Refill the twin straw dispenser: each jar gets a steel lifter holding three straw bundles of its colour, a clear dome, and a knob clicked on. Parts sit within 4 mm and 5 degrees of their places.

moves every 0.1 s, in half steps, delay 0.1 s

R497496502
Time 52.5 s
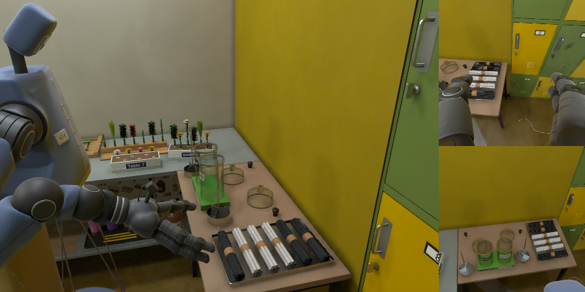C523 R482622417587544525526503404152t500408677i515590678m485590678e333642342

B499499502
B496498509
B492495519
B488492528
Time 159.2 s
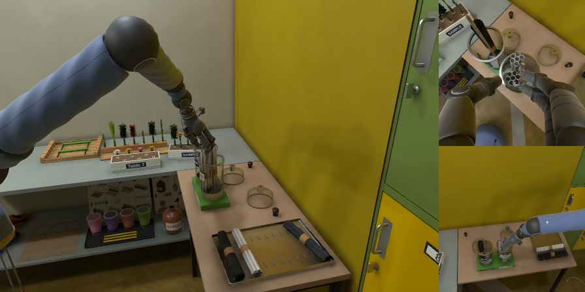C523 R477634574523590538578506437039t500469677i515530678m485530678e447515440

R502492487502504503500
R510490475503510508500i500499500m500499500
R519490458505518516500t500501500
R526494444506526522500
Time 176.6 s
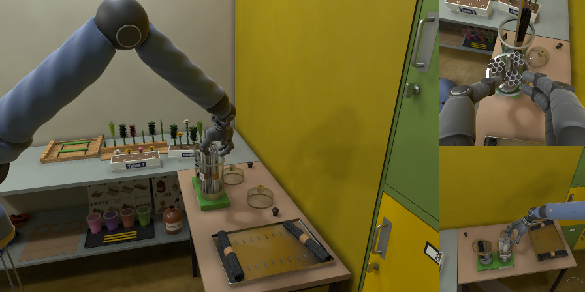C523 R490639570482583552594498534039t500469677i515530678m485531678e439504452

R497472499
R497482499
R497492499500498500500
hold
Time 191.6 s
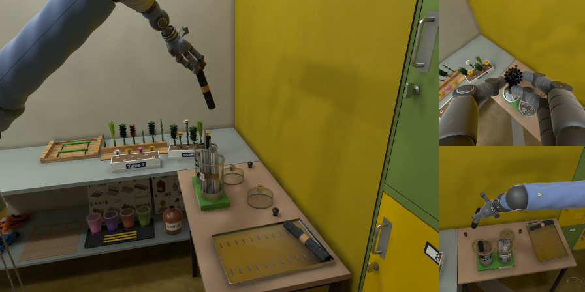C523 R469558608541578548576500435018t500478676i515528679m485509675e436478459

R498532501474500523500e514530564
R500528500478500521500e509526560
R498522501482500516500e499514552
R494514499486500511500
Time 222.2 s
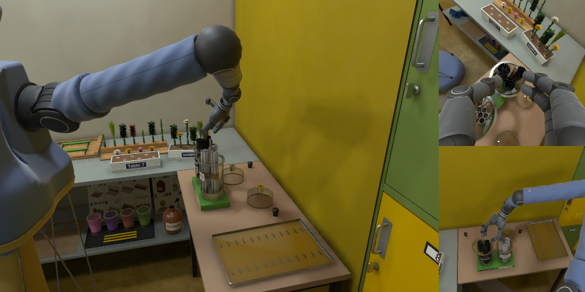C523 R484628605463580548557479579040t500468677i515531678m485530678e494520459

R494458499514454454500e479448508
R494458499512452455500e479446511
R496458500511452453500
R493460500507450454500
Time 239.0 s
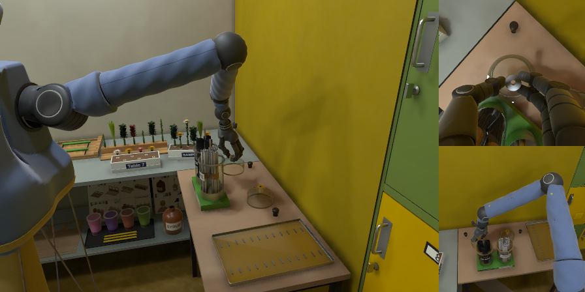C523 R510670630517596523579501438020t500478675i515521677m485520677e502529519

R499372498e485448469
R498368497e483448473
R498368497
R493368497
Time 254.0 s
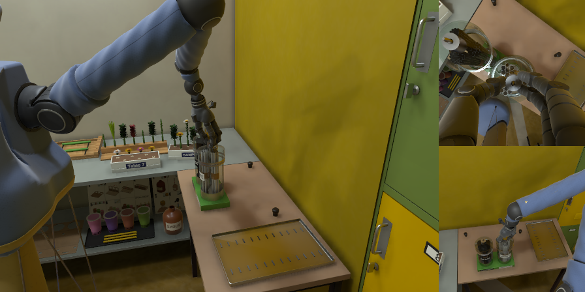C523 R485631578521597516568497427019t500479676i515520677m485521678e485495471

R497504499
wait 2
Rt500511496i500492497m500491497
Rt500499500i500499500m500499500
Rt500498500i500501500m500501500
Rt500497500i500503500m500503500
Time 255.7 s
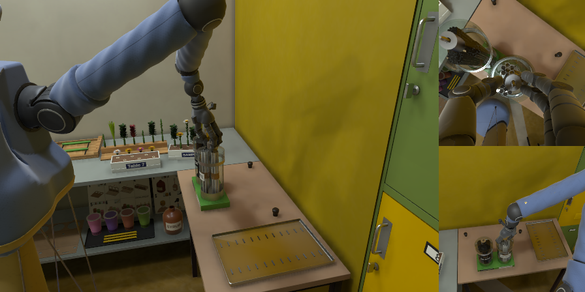C523 R485632578521597516568497427035t500471677i515528678m485528678e485496472

R504458495500502500500
R511448491500504500500t500497500i500503500m500502500
R527448486501506502500
R546458479501506502500
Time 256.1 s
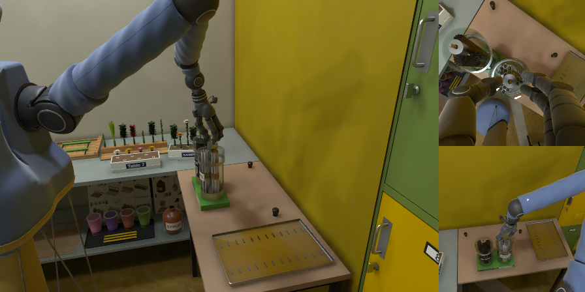C523 R487624577521597516567498426037t500470677i515529678m485529678e481491469

R563478473500508500500
R576500467500510500500
R582530466500510500500
R586552463500510500500
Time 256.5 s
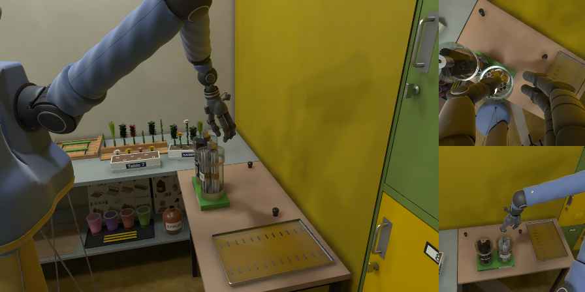C523 R502622571521597515562499422040t500468677i515531678m485530678e478489462

R583568463500510500500
R581576464500510500500
R577582464502510499500
R573584466501512497500
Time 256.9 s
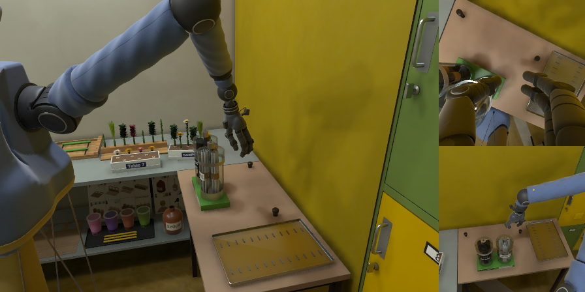C523 R520637564520597513557500418040t500468677i515531678m485530678e482496460

R572586467501512497500
R571590470502510499500
R568592469502510499500
R566592471499510498500
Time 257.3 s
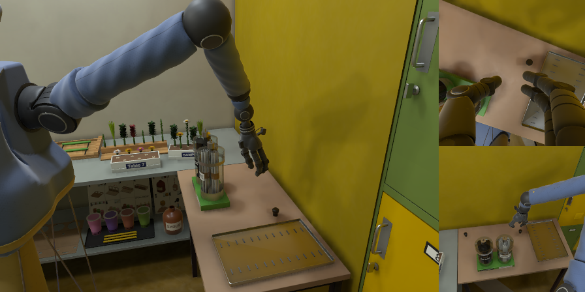C523 R535656557521597512550500413040t500468677i515531678m485530678e488505462

R562592471499510498500
R557592474502510499500
R548582479502508499500
R541572482501506497500
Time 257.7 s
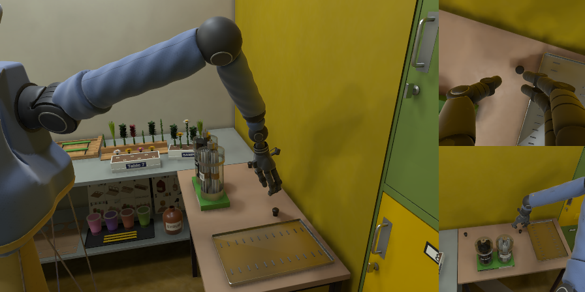C523 R549676551521597511544501410040t500468677i515531678m485530678e495517467

R528554488501504497500e522550517
R515540491e517542508
R507518496502502499500e510526505
hold
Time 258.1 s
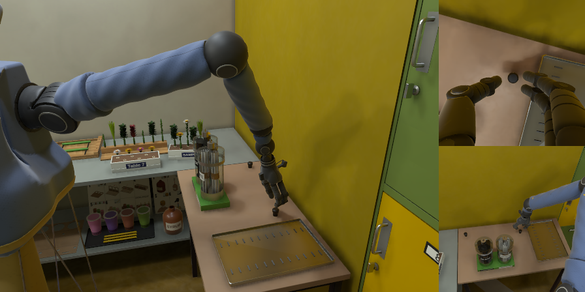C523 R555687549522597511542501409040t500468677i515531678m485530678e499525470

hold
hold
hold
R499504498
R499512498
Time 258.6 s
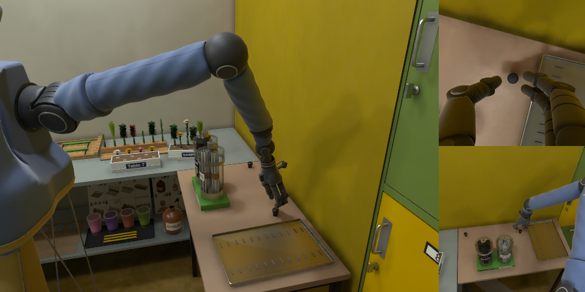C523 R555687549522597511541501409040t500468677i515531678m485530678e499526470

R497518499
R497520499
R496526498
R496528498
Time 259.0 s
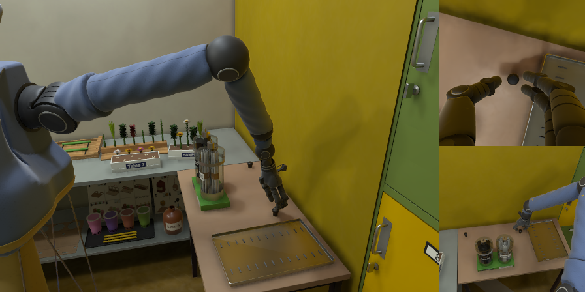C523 R555691549522597511541501409040t500468677i515531678m485530678e500528472

R497526499
R499518498
R498512497
R496508498
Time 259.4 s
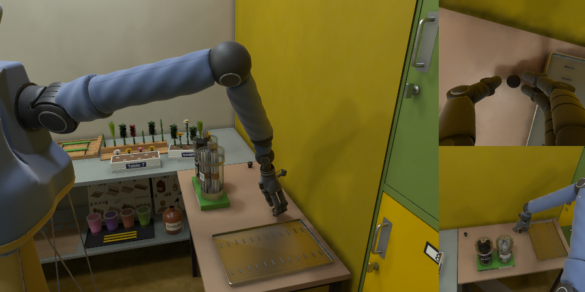C523 R555697549522597511541501409040t500468677i515531678m485530678e502532473

hold
hold
Rt500504500i500495500m500496500
Rt500512500i500487500m500488500
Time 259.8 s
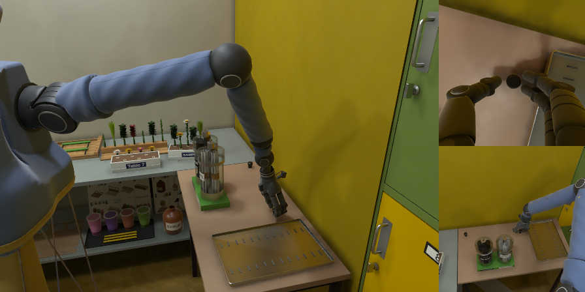C523 R555699549522597511541501409040t500468677i515531678m485530678e502533474

Rt500512500m500488500
Rt500512500i500488500m500488500
Rt500505498i500496498m500497499
Rt500513494i500490495m500492496
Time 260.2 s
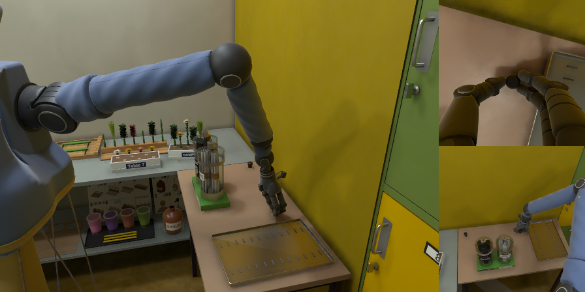C523 R555699549522597511541501409021t500478677i515521679m485521679e502533474

Rt500520490i500483492m500486493
R499498498t500520490m500485493
Rt500521491i500481493m500484494
hold
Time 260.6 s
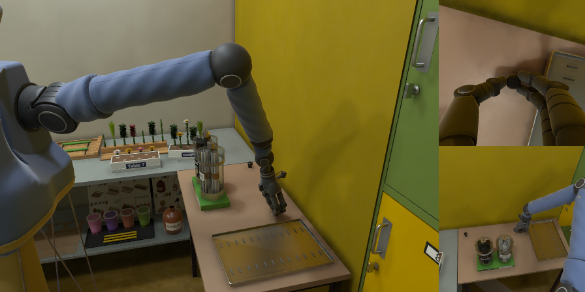C523 R555699549522597511541501409018t500480676i515521678m485520677e502533474

Rt500520492
hold
hold
R497484499
R496470500
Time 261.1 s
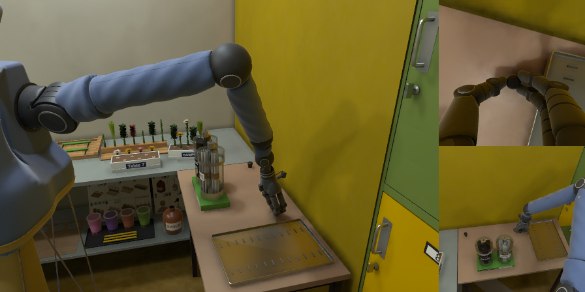C523 R555699549522597511541501409018t500480676i515521678m485520677e502533474

R493452500499498498500
R487436501499496498500
R480416505500494500500e483462480
R473404510498492501500e478454476
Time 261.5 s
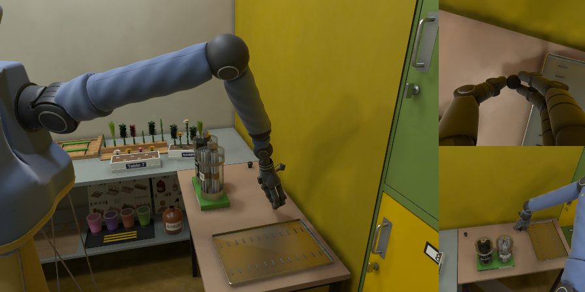C523 R553688550523597511543500410018t500480676i515521678m485520677e500527472

R463396513498490501500e475450475
R454392517498490501500
R444396520500490500500
R439400524500490500500
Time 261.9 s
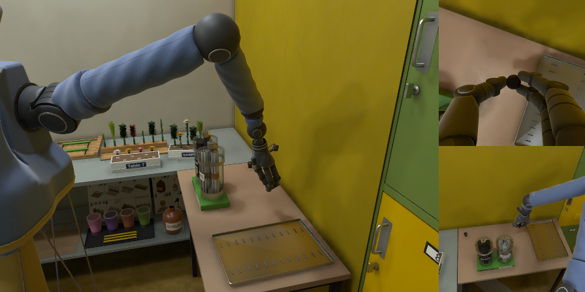C523 R545667553522597512549499413018t500480676i515521678m485520677e494514466

R431406526499490503500
R427408526499490503500
R424414529498490501500
R420416531498490501500e480470491
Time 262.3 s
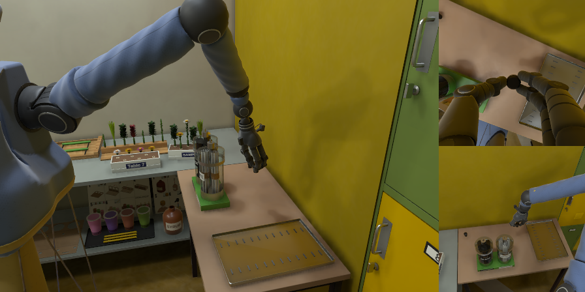C523 R531647559521597513555499416018t500480676i515521678m485520677e487502462

R417420533498490501500e481474493
R415422534501490502500e480472498
R411426534501490502500e482472502
R407430536498490501500
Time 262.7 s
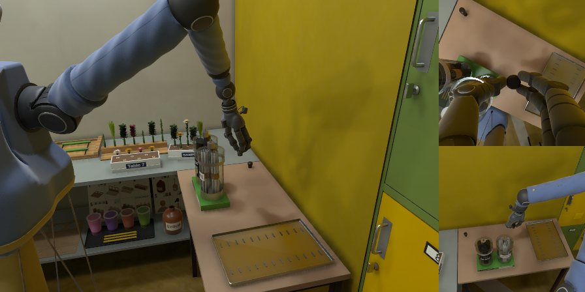C523 R514631566520597514561499421018t500480676i515521678m485520677e481494460

R406438537498490501500
R408446538501490502500
R417458533501492502500
R428470528499494503500
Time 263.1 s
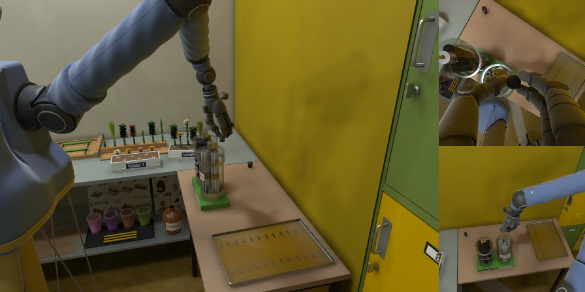C523 R495619573520597515566498425018t500480676i515521678m485520677e478488462

R444482520499496503500
R460490515
R478494506
R489496502
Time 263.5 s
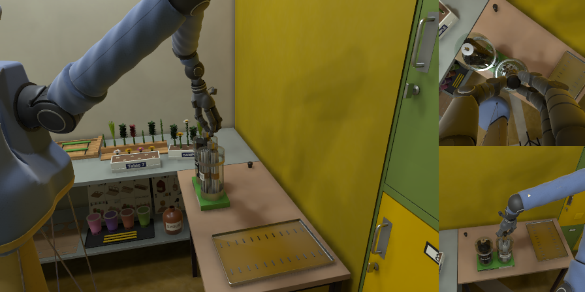C523 R485616578519597515568498427018t500480676i515521678m485520677e478486467

hold
hold
R499500498
R499504498502498499500
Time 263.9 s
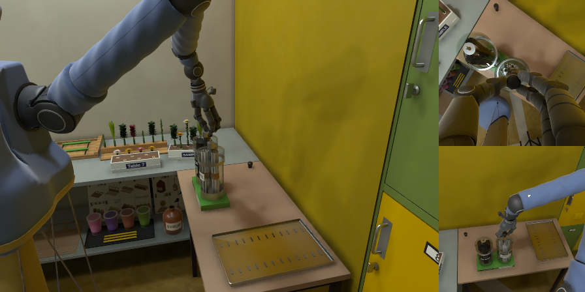C523 R484616578518597515568498427018t500480676i515521678m485520677e478486467

R499510498
R499512498
R499514498
R499516498
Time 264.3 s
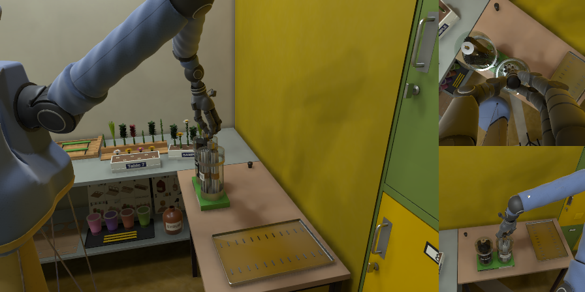C523 R485619578519597516569499427018t500480676i515521678m485520677e479488467

R499518498
R499518498
R496518498
R496518498
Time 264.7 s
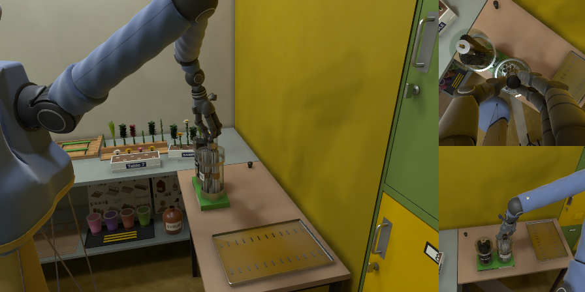C523 R485623578518597516569499427018t500480676i515521678m485520677e481490468

R496520498
R498526497
R498528497
R500516500i500484494m500486495
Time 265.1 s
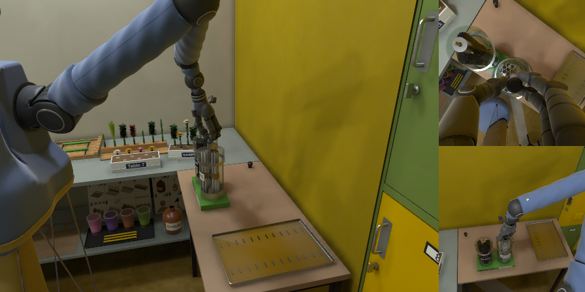C523 R485627578519597516569499427007t500485674i515515676m485515676e482492469

Rt500516493i500487495m500488497
hold
R496500498
R496496498
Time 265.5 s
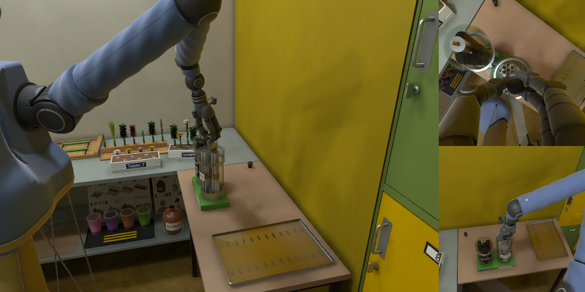C523 R485627578519597515569498427006t500486674i515515676m485514675e483492470

R497488499
R499480498502502499500
R498474497
R495474496
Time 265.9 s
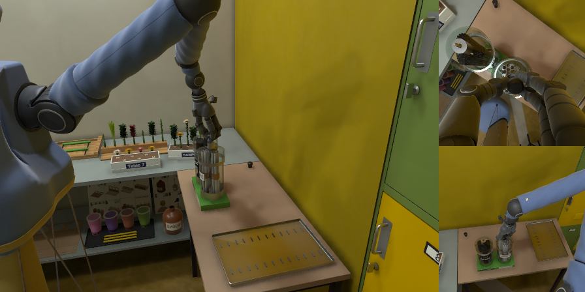C523 R485625578519597516568499427006t500486674i515515676m485515676e482492469

R496478498
R497484499
R498490501
Rt500515493m500487494
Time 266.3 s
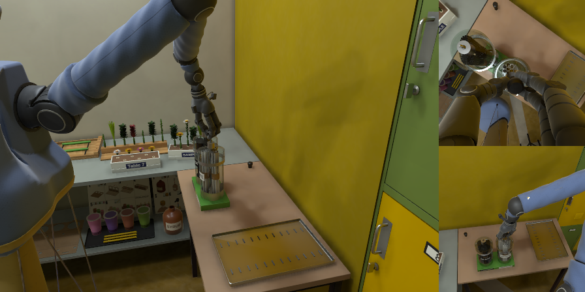C523 R485621578519597516568499427006t500486674i515515676m485515676e480489468

hold
hold
R496498498497500502500
R497500499494500501500
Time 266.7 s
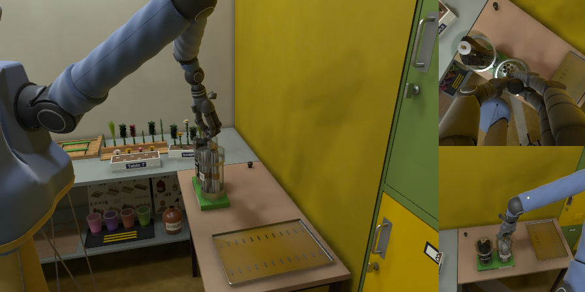C523 R485621578519597516568499427006t500486674i515515676m485514676e480489468

R498502501490500504500
R499504503487500506500
R499504503484500508500
R498506501483500506500
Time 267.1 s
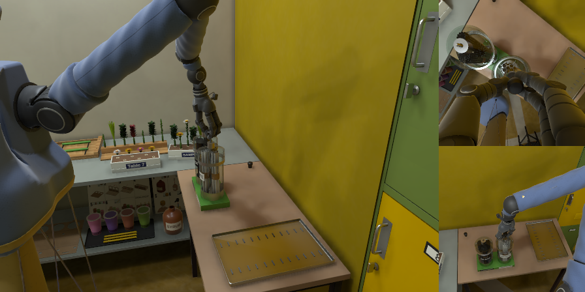C523 R485622578515598508568495427006t500486674i515515676m485514676e481489474

R498508501484500505500
R497510502489500505500
R497510499493500504500
R498510497
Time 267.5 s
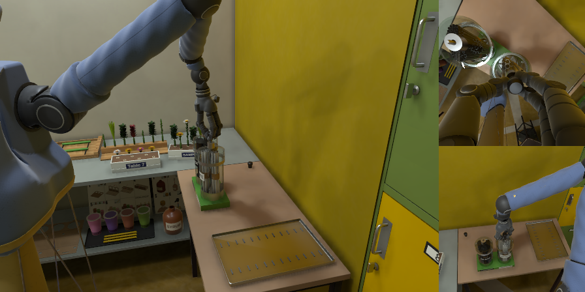C523 R485625579511599498568491428006t500486674i515515676m485514676e483489483

R498508497
R497508499e504504510
R497506499e502504511
R497502499e503506505
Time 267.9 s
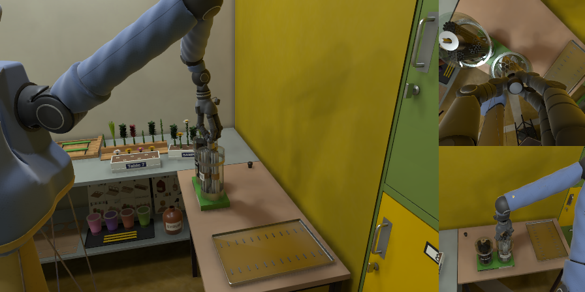C523 R485627579511599497569491428006t500486674i515515676m485514676e484489485

Re504508500
hold
hold
Rt500507497i500493498m500493498
Rt500501500i500499500m500500501
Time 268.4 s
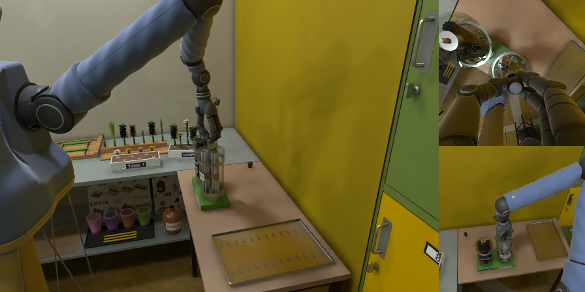C523 R485628579511599497569491428006t500486674i515515676m485514676e484489486

Rt500499500i500501500m500502500
R498500497t500498500i500503500m500503500
Rt500497500i500503500m500504500
Rt500492500i500508500m500509501
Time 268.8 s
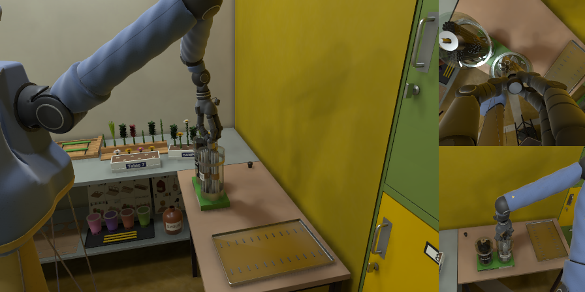C523 R485628579511599497569491428010t500483675i515517677m485515676e484489486

Rt500489501i500511501m500513502
Rm500514503
Rt500495502i500504501m500509502
Rm500502501
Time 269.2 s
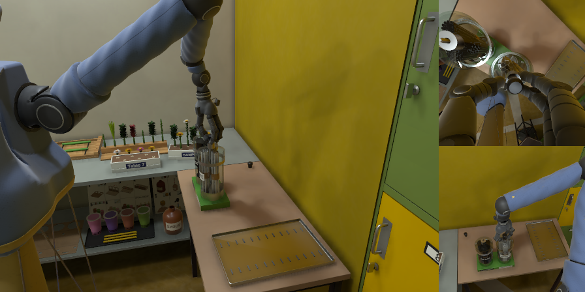C523 R485628579511599497569491428031t500473675i515527678m485527677e484489486

R497494499t500499501m500498500
R497488499
R498482497
R500478496
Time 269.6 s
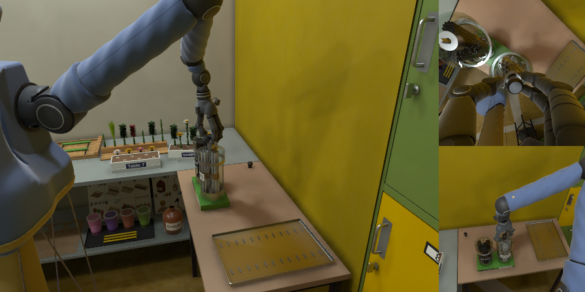C523 R485627579511599497569491428034t500471677i515528678m485528678e484489486

R500474496504500502500
R498470497505500504500
R498468497508500505500t500502500i500498500m500499500
R499470498508498505500t500509497i500493498m500493498
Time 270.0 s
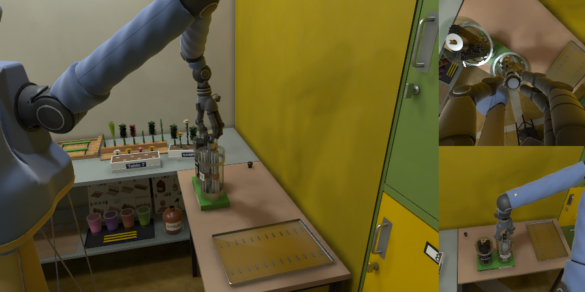C523 R485623578509600499569493428034t500471677i515527678m485528678e482487481

R499476498506498506500t500503499i500498499m500498499
R497480499505500504500t500510497i500493498m500492498
R497488499504500502500t500498501i500500501m500500501
Rt500503500i500497500m500498500
